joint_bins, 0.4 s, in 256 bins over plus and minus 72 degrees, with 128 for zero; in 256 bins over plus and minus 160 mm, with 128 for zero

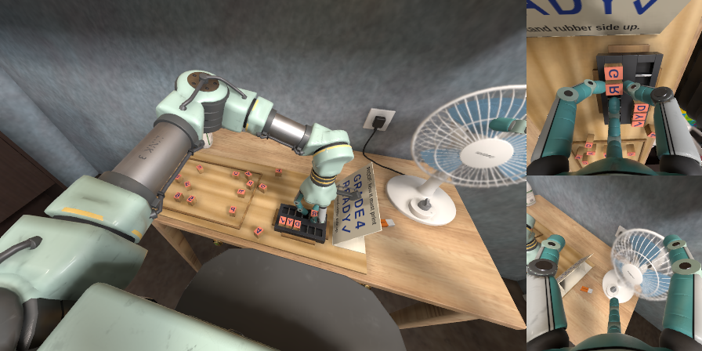R joints 49 73 -1 135 -124 91 -77, 448 -315 388, 84 36 -41, 33 -93 -15, 142, tips 0 -82 147, 71 41 147, -71 41 147. L joints 98 7 -110 97 -107 83 -88, 440 -31 49, -3 0 -100, -88 -48 3, 23, tips 0 21 147, 18 -11 146, -14 -8 145. Torso joints 271. Base. Head 16 47. Camera 102 20 546, 66 19 -73, 28 -96 0

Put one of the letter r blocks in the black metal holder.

128 128 128 128 128 128 128 255 128 128 128 128 128 128 128 128 128 127 128 128 128 127 127 128 37 128 129 129 130 126 129 128 128 128 128 128 128 128 128 128
